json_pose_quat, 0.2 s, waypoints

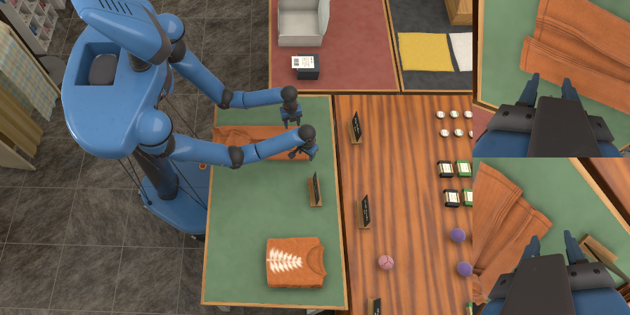R 659 -59 80, 12 6 -99, 77 -63 5, 50. L 597 103 77, 13 -9 -99, -97 -21 -11, 47. Base. Camera 439 -850 1699, -6 43 -90, 100 4 -5
{"right": {"position": [0.659, -0.059, 0.080], "rotation": [0.002, -0.900, -0.430, -0.066], "gripper": 0.050}, "left": {"position": [0.597, 0.103, 0.077], "rotation": [0.006, -0.773, 0.629, -0.082], "gripper": 0.047}, "base": [0.000, 0.000, 0.000]}

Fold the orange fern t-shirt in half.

{"right": {"position": [0.660, -0.054, 0.076], "rotation": [0.002, -0.871, -0.488, -0.061], "gripper": 0.047}, "left": {"position": [0.610, 0.105, 0.075], "rotation": [0.006, -0.761, 0.644, -0.075], "gripper": 0.051}}
